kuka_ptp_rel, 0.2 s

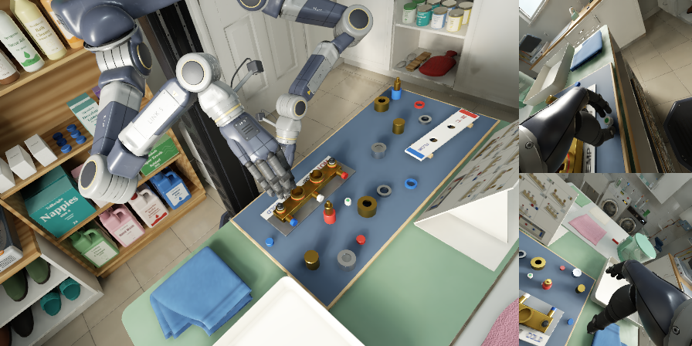R joints 42 68 -66 112 44 -99 51, 493 -154 301, 0 0 -100, 100 0 0, 96, tips 15 -12 123, 21 106 124, 4 106 125, -13 107 122, -28 104 102. L joints 34 58 -123 101 38 -33 18, 321 -28 27, 0 0 -100, -28 96 0, 24, tips 15 -27 124, 24 -67 126, 6 -67 125, -10 -40 66, -21 -39 59. Torso joints 706. Base. Camera 894 -388 780, -62 33 -71, 64 74 -22

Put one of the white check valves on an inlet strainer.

L: GRIP(16.0)
L: SET_thumb({thumb_x 0.0, thumb_y -1.0, thumb_z 0.0})
L: SET_index({index_x 0.0, index_y 1.1, index_z 0.8})
